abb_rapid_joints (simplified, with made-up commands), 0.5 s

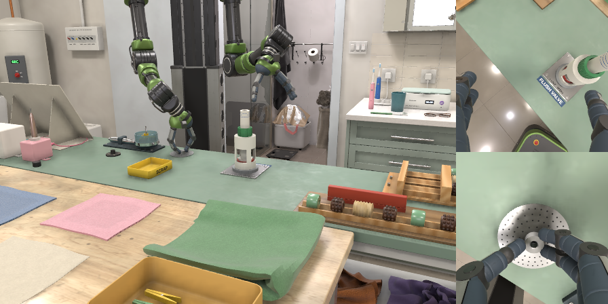R joints -31 14 67 40 -83 83, 438 73 20, 0 0 -100, 53 -85 0, 15, tips 0 -16 145, 12 16 146, -12 17 146. L joints 39 -2 118 45 -94 80, 486 434 239, 44 23 -87, 47 -88 0, 126, tips 0 75 145, 12 -74 147, -12 -74 147. Torso joints 812. Base. Camera 1931 543 465, -94 -18 -28, -18 98 -2
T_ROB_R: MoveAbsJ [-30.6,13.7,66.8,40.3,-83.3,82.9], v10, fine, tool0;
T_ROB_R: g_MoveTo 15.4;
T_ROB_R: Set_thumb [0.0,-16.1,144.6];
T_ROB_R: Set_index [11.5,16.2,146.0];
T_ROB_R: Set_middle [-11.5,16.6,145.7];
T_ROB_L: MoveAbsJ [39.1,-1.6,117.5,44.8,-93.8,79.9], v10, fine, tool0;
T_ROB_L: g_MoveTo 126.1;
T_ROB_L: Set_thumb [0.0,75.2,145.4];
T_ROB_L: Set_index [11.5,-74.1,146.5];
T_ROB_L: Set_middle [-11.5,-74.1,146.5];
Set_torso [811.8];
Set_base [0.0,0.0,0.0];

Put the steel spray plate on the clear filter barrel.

T_ROB_R: MoveAbsJ [-29.6,8.8,79.9,40.7,-87.0,87.3], v150, fine, tool0;
T_ROB_R: g_MoveTo 0.4;
T_ROB_R: Set_thumb [0.0,-10.5,142.7];
T_ROB_R: Set_index [11.5,10.5,144.4];
T_ROB_R: Set_middle [-11.5,12.0,144.2];
T_ROB_L: MoveAbsJ [39.2,-1.7,117.7,44.8,-93.9,79.9], v10, fine, tool0;
Set_base [0.0,0.2,0.0];
